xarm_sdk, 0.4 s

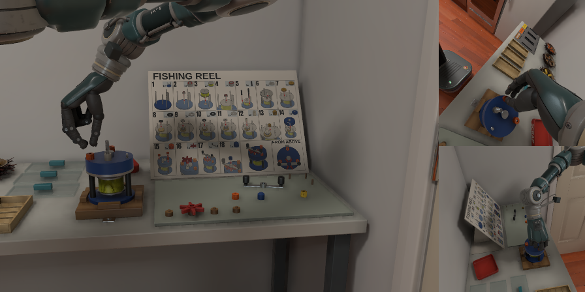R 485 -174 152, -5 -11 -99, -2 99 -11, 3, tips 15 38 125, 24 56 126, 6 56 125, -10 40 67, -21 39 60. Base. Camera -369 -321 361, 96 -14 -26, -14 -99 1
arm.set_servo_cartesian([484.6, -174.3, 152.2, -173.7, -2.9, -179.0])
arm.set_gripper_position(29)
arm.move_thumb(15.0, 37.7, 124.6)
arm.move_index(23.8, 55.8, 125.8)
arm.move_middle(6.4, 56.2, 125.3)
arm.move_ring(-9.9, 39.9, 66.5)
arm.move_little(-21.4, 39.0, 60.0)
base.move(0.0, 0.0, 0.0)

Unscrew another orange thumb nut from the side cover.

arm.set_servo_cartesian([485.3, -172.9, 143.6, -174.1, 0.9, -210.9])
arm.set_gripper_position(31)
arm.move_thumb(15.0, 37.4, 124.7)
arm.move_middle(6.4, 55.9, 125.5)
arm.move_ring(-10.0, 39.7, 66.5)
arm.move_little(-21.3, 39.0, 60.2)
base.move(0.1, 0.0, 0.0)
